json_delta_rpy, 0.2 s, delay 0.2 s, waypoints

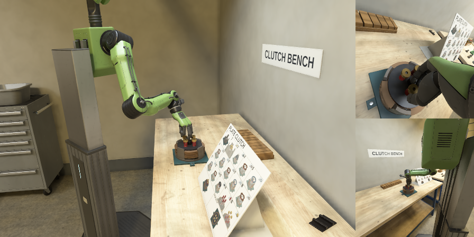R 274 -388 112, 1 9 -100, -10 -99 -9, 28, tips 15 26 125, 23 68 125, 6 70 125, -10 40 66. Base. Camera -659 -1279 646, 67 67 -32, 70 -71 -5

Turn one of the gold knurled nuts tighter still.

{"arm": {"position": {"x": -3.1, "y": -0.1, "z": -0.8}, "rotation": {"roll": 0.1, "pitch": -0.3, "yaw": 14.5}, "thumb": {"thumb_x": -0.1, "thumb_y": 0.2, "thumb_z": 0.0}, "index": {"index_x": 0.0, "index_y": 0.1, "index_z": 0.0}, "middle": {"middle_x": -0.4, "middle_y": 0.1, "middle_z": 0.5}, "ring": {"ring_x": 0.0, "ring_y": 0.1, "ring_z": 0.1}}, "base": {"forward": -0.1, "left": 0.0, "turn_left": 0.0}}
